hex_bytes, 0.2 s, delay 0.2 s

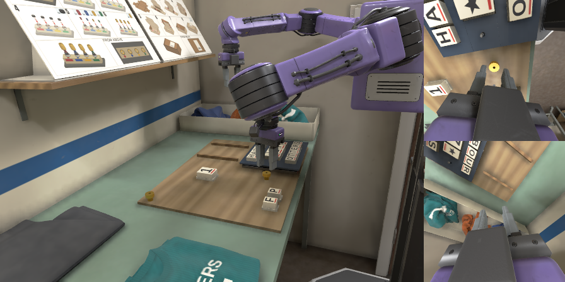R 72 180 1211, 0 100 0, -96 0 -29, 36. L 154 388 859, 0 100 0, 71 0 -70, 36. Base. Camera 452, -2 33 94, 100 5 0

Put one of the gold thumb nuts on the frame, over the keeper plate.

8008008008008008009DF7FE7FD8BF8008008009DF800800800
